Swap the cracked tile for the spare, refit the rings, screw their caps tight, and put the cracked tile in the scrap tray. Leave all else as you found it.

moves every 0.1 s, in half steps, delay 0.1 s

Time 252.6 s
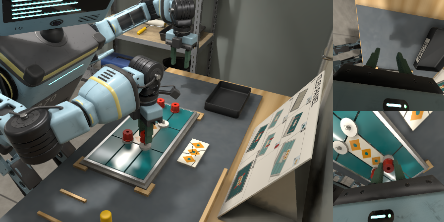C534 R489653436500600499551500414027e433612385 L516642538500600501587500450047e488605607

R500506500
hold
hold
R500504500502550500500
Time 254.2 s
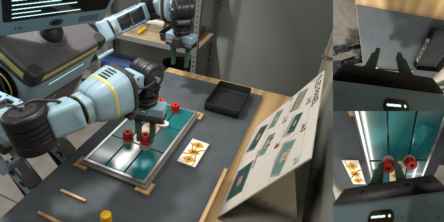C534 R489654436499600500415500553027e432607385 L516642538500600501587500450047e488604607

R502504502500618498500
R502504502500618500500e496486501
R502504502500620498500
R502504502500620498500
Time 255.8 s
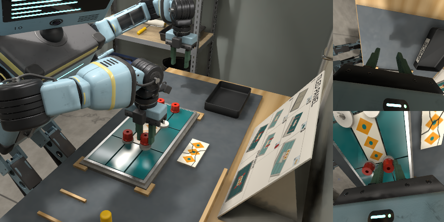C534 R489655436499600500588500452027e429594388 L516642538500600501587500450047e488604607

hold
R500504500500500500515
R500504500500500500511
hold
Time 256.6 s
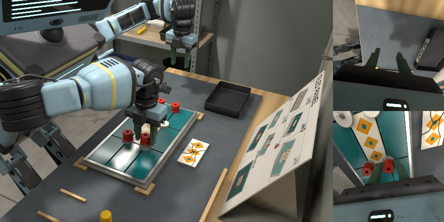C534 R489655436499600500594500466038e430595388 L516642538500600501587500450047e488604607

R500500500500384500500
R498500500500380500500e503520493
R500500500500380500500
R500500500500378500500e504514497
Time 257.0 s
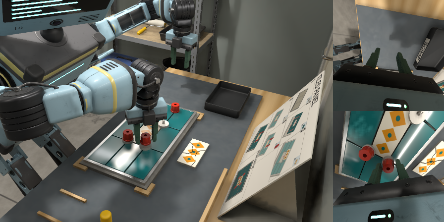C534 R489655436500600500586500551038e430599386 L516642538500600501587500450047e488604607

R500500500500380500500
R500500500500380500500
R500500500500380500500e504518497
R500500500500380500500
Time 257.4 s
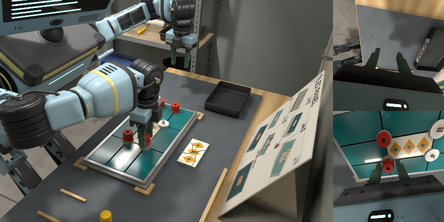C534 R489655436500600500514500599038e431603386 L516642538500600501587500450047e488604607

R500500500500380500500e502512498
R500500500500380500500
R500498500498380498500e502508500
R500500500498380500500
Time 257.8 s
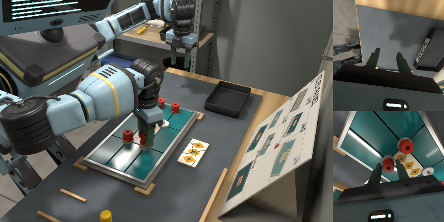C534 R489655436500600500431500573038e431606385 L516642538500600501587500450047e488604607

R500500500500378500500
R500500500500380500500e502508500
R500500498500384500500
R500500500500386500500
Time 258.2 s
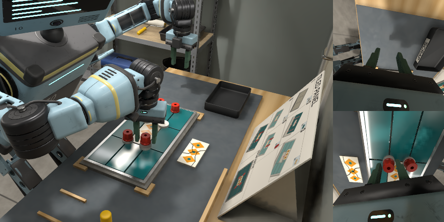C534 R489654436500600500400500492038e432608385 L516642538500600501587500450047e488605607

R500500500500386500500e502510500
R500500500500386500500
R500498500500384500500
R500500500500386500500e502506500
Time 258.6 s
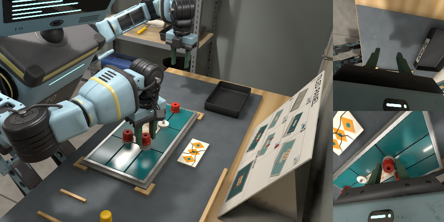C534 R489654436499600500450500413038e433611385 L516642538500600501587500450047e488605607

R500500500500386500500
R500500500500386498461
R500502500500414498500
R500500500500462500500e500498500
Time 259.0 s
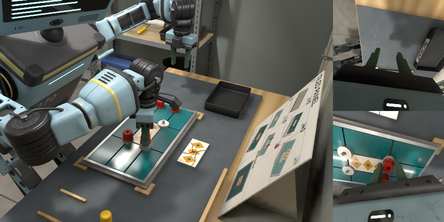C534 R489654436500600500514500401029e433613385 L516642538500600501587500450047e488604607

hold
hold
R500500500500532500500e496476501 Le500500500
R500500500500580500500e494468501
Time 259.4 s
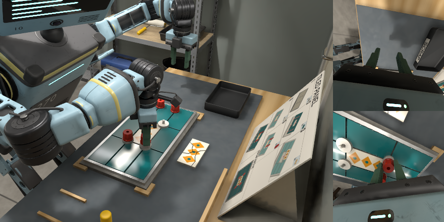C534 R489654436500600500509500400029e432610385 L516642538500600501587500450047e488605607

R500500500500610500500
R500500500500618500500e498484502
R500500500500620500500
R500500500500620500500e498486502
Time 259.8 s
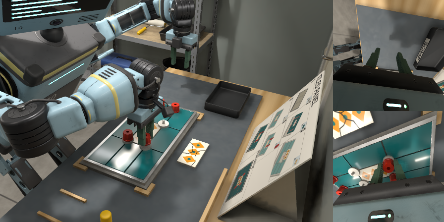C534 R489655436500600500431500427029e432607385 L516642538500600501587500450047e488604607

R500500502500622500500
R500500502500620500500e496482503
R500500502502620500500
R500500502500620500500
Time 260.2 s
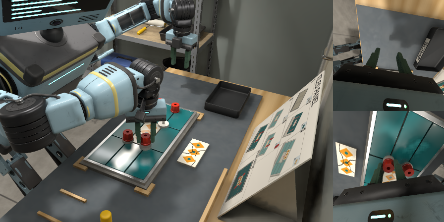C534 R489655436500600500400500509029e431603386 L516642538500600501587500450047e488605607

R502500502500618500500
R502500502502614498500
R502500502500612498500
R502500502500616500500e496484503
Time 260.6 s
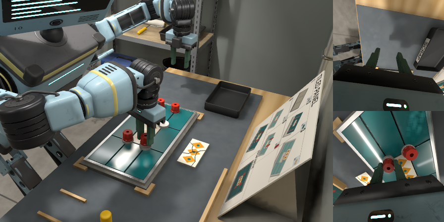C534 R489655436499600499442500581029e431602386 L516642538500600501587500450047e488604607

R502500502502620498500
R502500502500620498500e495480503
R502500502500620500500
R502500502500620500500e497480507
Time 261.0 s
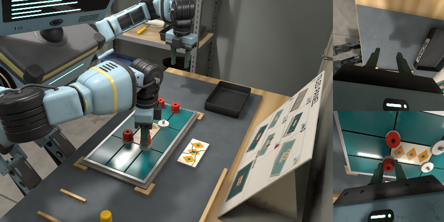C534 R489655436499600500537501593029e430598387 L516642538500600501587500450047e488604607

R502500502500620498500
R502500500500620498500e495476507
R502500500500620500500
R502500500500620498500
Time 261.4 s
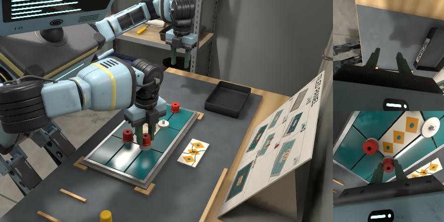C534 R489655436499600500596501529029e429594388 L516642538500600501587500450047e488604607

R502500500500620498500e496476509
R502500500500622500500
R502500500500600498500
R502500500500552498500
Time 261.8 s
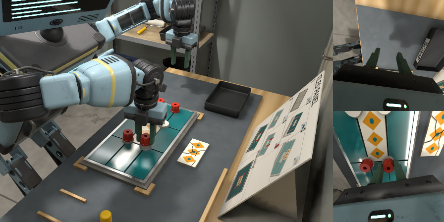C534 R489655436500600500591500458029e428590390 L516642538500600501587500450047e488604607

hold
hold
R502500500500500500514
R500500500500500500510e498494502
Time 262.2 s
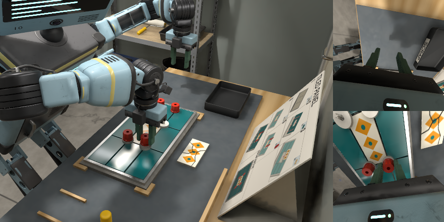C534 R489655436499600500588501452033e428590390 L516642538500600501587500450047e488604607

R500500500
hold
R500500500500494500500
R500500500500454500500
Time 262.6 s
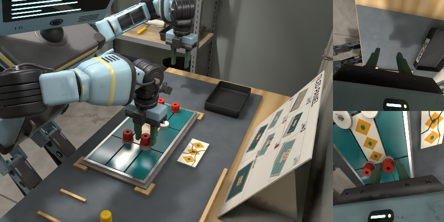C534 R489655436499600500588500453039e428589390 L516642538500600501587500450047e488604607

R500500500500408500500e502518491
R500502500500386500500
R500500500500380500500e504524491
R500500498500380500500
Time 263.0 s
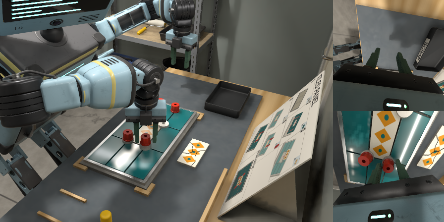C534 R489655436500600500596500529039e429594388 L516642538500600501587500450047e488604607

R500500500500380500500e503518493
R500500500500380500500
R500500500500378500500
R500502500500380500500e503518495
